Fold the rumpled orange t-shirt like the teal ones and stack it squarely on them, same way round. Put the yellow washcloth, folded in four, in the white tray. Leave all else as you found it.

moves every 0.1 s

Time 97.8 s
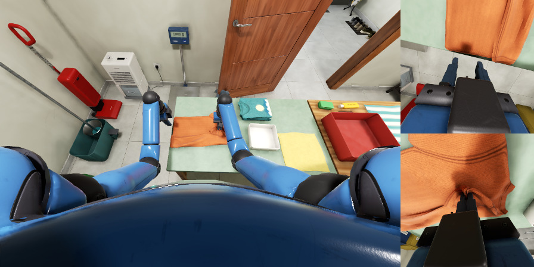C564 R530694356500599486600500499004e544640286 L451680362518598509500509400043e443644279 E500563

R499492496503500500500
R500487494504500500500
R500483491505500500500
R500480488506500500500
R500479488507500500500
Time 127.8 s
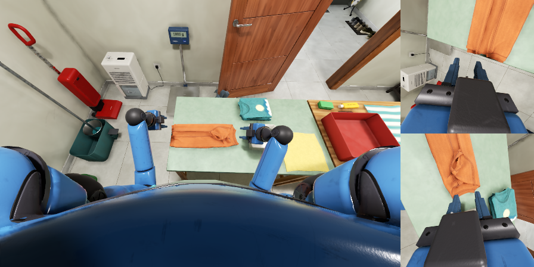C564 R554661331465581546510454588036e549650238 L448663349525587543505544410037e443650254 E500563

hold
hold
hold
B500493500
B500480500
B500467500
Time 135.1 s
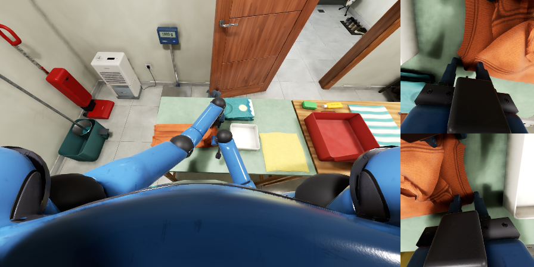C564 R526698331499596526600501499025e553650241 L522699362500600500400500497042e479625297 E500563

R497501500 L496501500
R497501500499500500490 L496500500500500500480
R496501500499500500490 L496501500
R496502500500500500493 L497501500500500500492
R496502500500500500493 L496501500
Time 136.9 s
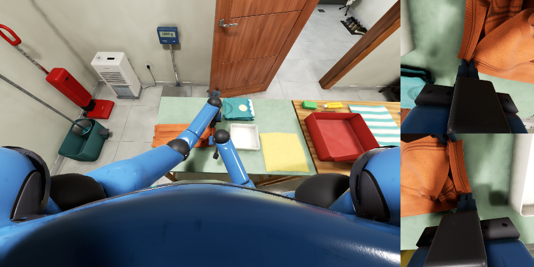C564 R522695331498596529600502500004e553650241 L518696362504600501400504497006e474630293 E500563

R493479500504500502500 L494480500502499492500
R492477500505500503500 L493479500502499492500
R492477500505500503500 L492478500502499491500
R491478500505499503500 L491478500501499491500
R489478499505499503500 L490479500501499492500
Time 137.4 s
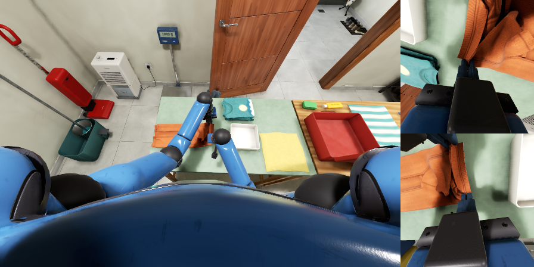C564 R517683331493593537600507501002e554650239 L514684362520598505402520495006e466636288 E500563

R487477499504500503500 L488479500502498492500
R484475500504500503500 L485477500502499491500
R481474500505500502500 L482476500501499491500
R478475500505500502500 L480477500501499491500
R477476500504499503500 L479478500502499491500
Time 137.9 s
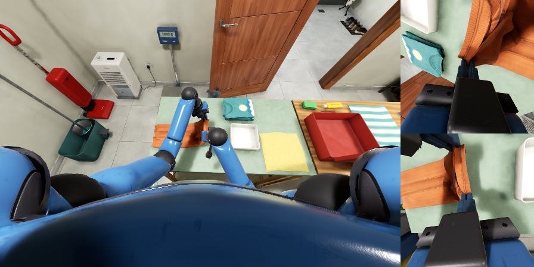C564 R508670331489588545599511502002e553650242 L505671362536593509407537493006e458640285 E500563

R477478500504499503500 L478480500502499491500
R476480501504499503500 L478482500501499491500
R473483500 L476484500501499492500
R470485500500500502500 L473487500500499494500
R468486500 L470488500500499494500
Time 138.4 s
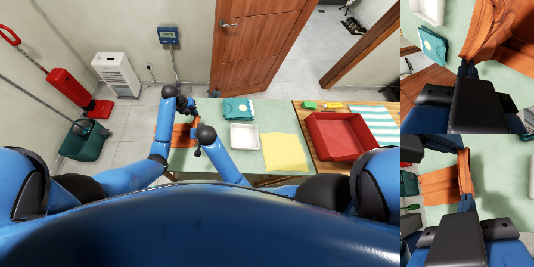C564 R493659331485586550599515503002e547650250 L492662362550586512414551493006e450642283 E500563

R466487500 L468488501500499494500
R466489500 L469490500500499495500
R470490500499499501500 L473491500500499495500
R478492500 L480494499499500496500
R486495500 L487496500500500498500
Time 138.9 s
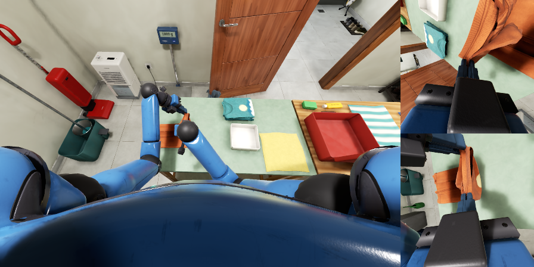C564 R477653331484586548599516504002e536648259 L477656362558581512420559491006e444642282 E500563

R493498499 L494498500
hold
hold
hold
L500499500
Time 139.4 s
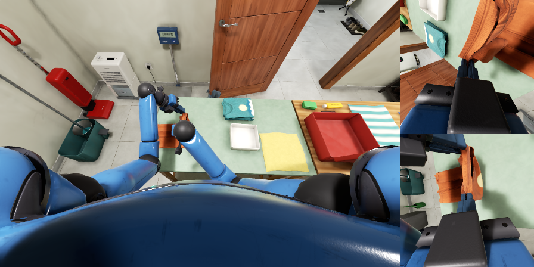C564 R475653331484586548599517504002e534647259 L475656362558580513420559491006e443642282 E500563

hold
hold
hold
hold
hold
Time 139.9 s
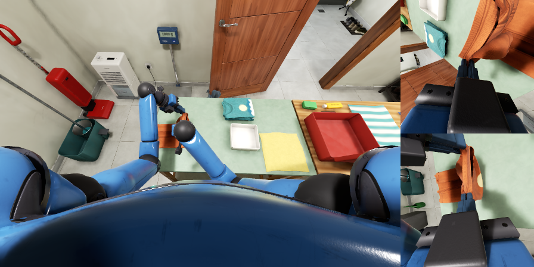C564 R475653331484586548599516504002e534647259 L475656362558580513420559491006e443642282 E500563

hold
hold
hold
hold
R500499500
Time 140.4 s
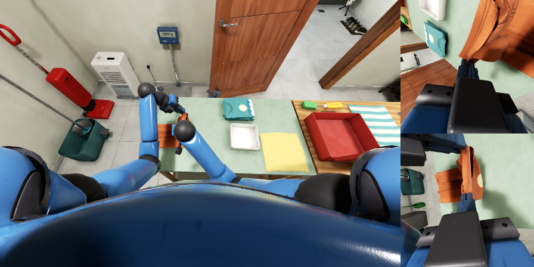C564 R475653331484586548599516504002e534647259 L475656362558580513420559491006e443642282 E500563

hold
hold
R500500500
hold
hold
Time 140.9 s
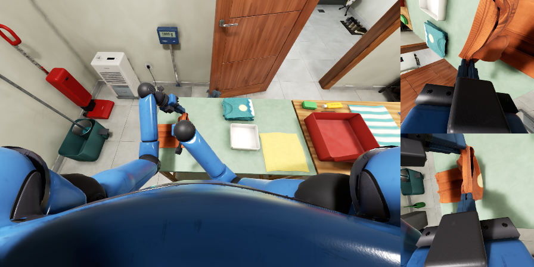C564 R475653331484586548599516504002e534647259 L475656362558580513420559491006e443642282 E500563

hold
hold
hold
hold
hold
hold
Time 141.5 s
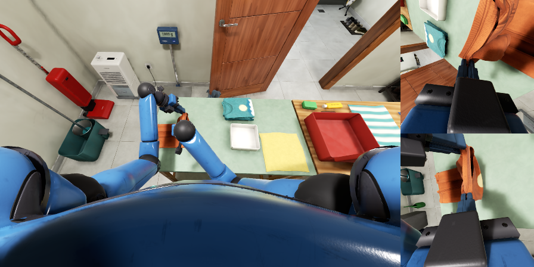C564 R475653331484586548599516504002e534647259 L475656362558580513420559491006e443642282 E500563

hold
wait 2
R502500500 L502500500 B500502500
R505500500 L505500500 B500505500
R507500500 L507500500 B500508500
R509499500 L509500500 B500510500
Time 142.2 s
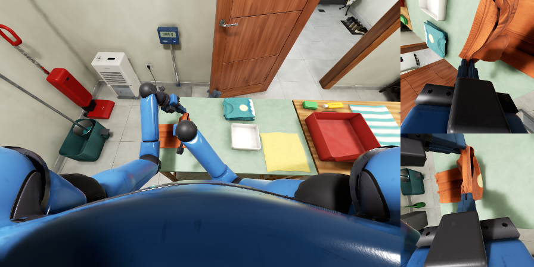C564 R476653331484586548599517504002e534648259 L476656362558580513420559491006e443642282 E500563

R509499500 L510500500 B500511500
R509500499 L509499500 B500510500
R508500499 L507499500 B500508500
L505499500
R502500500 B500501500
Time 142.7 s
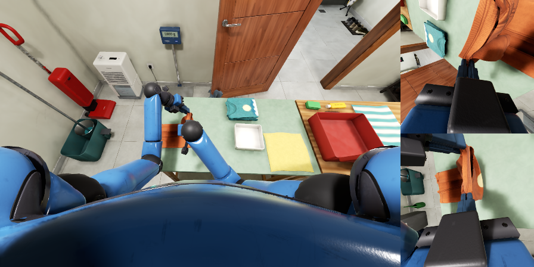C564 R482653331484586548599516504002e539648257 L482656362558580513420560491006e446642282 E500563

R503500500 L503500500 B500501500
R503499500 L503500500 B500502500
R502499500 L502500499 B500503500
R502500500 L502500499 B500504500
R504500500 L504499500 B500505500
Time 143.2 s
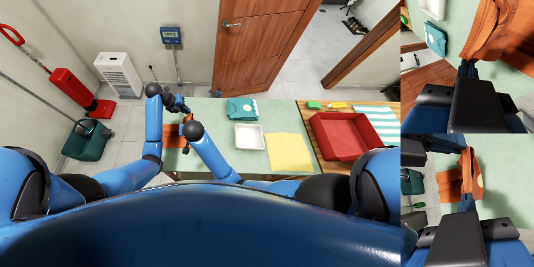C564 R482653331484586548599516504002e539649257 L483656362558580513420559491006e445642282 E500563

R506499500 L505499500 B500505500
R507500500 L506500500 B500506500
R507500499 L508500500 B500507500
R507500499 L508500500 B500507500
R508500500 L507499500 B500508500
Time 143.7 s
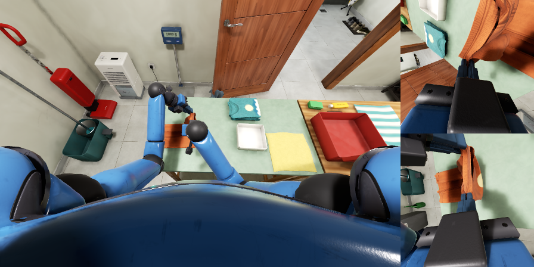C564 R486653331484586548599516504002e541649256 L486656362558580513420559491006e447642282 E500563

R509499500 L508499500 B500509500
R509499500 L509499500 B500509500
R509500500 L510500500 B500509500
R510500500 L511500500 B500510500
R511500500 L510500500 B500511500
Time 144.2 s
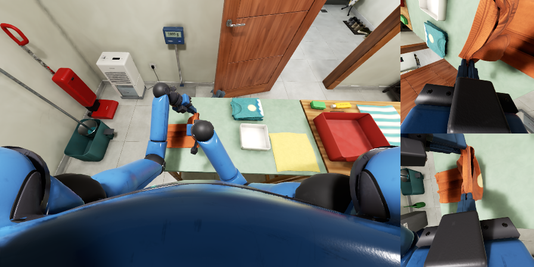C564 R491653331484586548599517504002e543650254 L491656362558580513420559491006e448642283 E500563

R510500500 L510499500 B500511500
R510500499 L510499499 B500510500
R510500499 L510500499 B500510500
R511499500 L511500500 B500511500
R511499500 L511499500 B500511500
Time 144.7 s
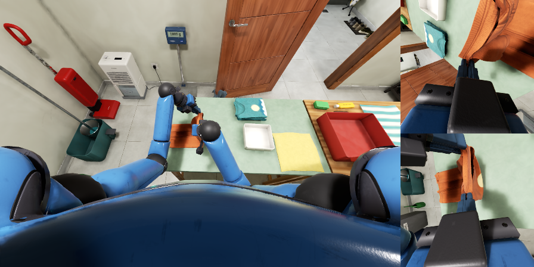C564 R497653331484586548599517504002e545650252 L497656362558580513420559491006e450642283 E500563

R510500500 L510499500 B500510500
R509500500 L509500500 B500509500
R509500500 L509500500 B500509500
R509500500 L509500500 B500509500
R509500500 L509500499 B500509500
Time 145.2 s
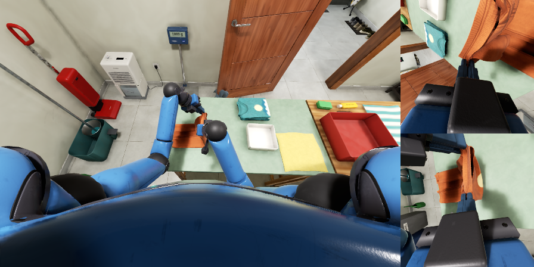C564 R503653331484586548599517504002e548650250 L503656362558580513420559491006e453641284 E500563

R508499500 L508500499 B500508500
R507499499 L507499500 B500507500
R507500499 L506499500 B500506500
R506500500 L506500500 B500506500
R505500500 L506500500 B500505500
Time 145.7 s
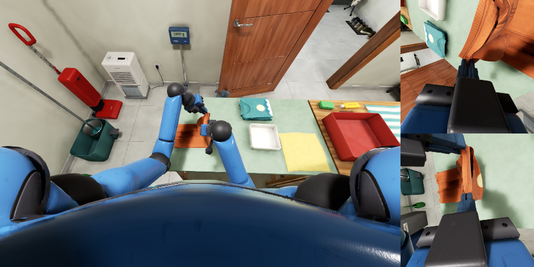C564 R506653331484586548599517504002e549650248 L507656362558580513420559491006e454641284 E500563

R504500500 L504499500 B500504500
R503499500 L503499500 B500503500
R503499500 B500503500
L502499500
hold
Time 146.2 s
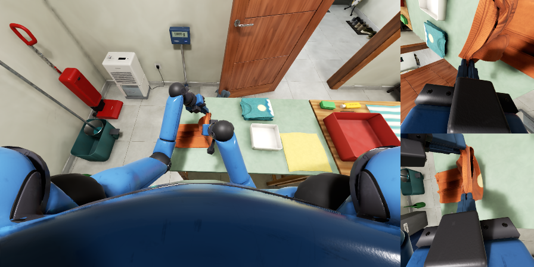C564 R508653331484586548599516504002e550650247 L508656362558580513420559491006e455641284 E500563

L500500500
hold
hold
hold
hold
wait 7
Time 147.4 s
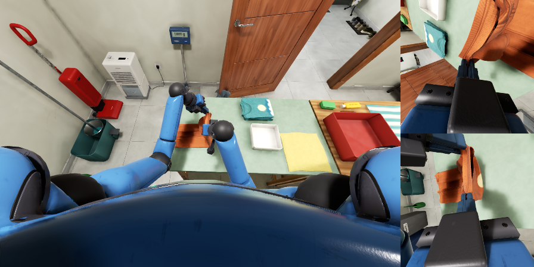C564 R508653331484586548599516504002e550650247 L508656362558580513420559491006e455641284 E500563

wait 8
R499500499 L499500499
R495501498500500501500 L495501498499500499500
R489502496499500502500 L490502496499499498500
R481504493498499503500 L482503493498498496500
R473506490498498504500 L476505490497498495500
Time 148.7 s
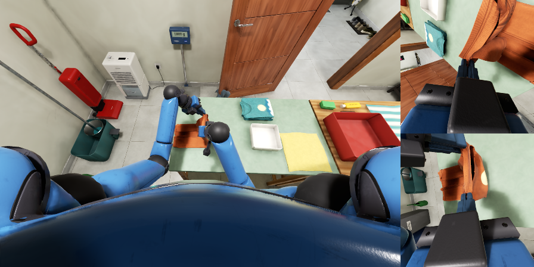C564 R502654329481586547598520504002e549650247 L502657360561578512423563488006e452642281 E500563

R468508489498498505500 L472507490496498494500
R466509489497498506500 L470508490496498494495
R468509492497498506500 L471509491496498494500
R471510494497499506500 L473510493496498494500
R475512496496499503500 L477511495495498494500
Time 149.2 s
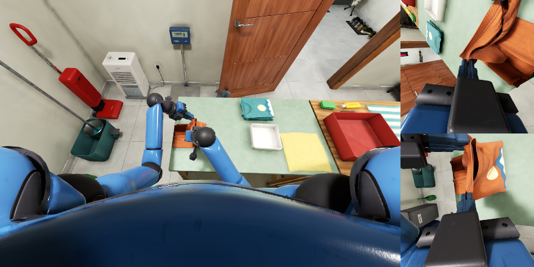C564 R485660324471586541596529505002e548650249 L486662355570571509431570480004e445645275 E500563

R478514497495499499500 L480512497495498495500
R479515497494499498500 L480514498496497496500
R480517498493499498500 L481516498495497496500
R482518498494499498500 L483517498495498495500
R484518498494500498500 L485517499496498495500
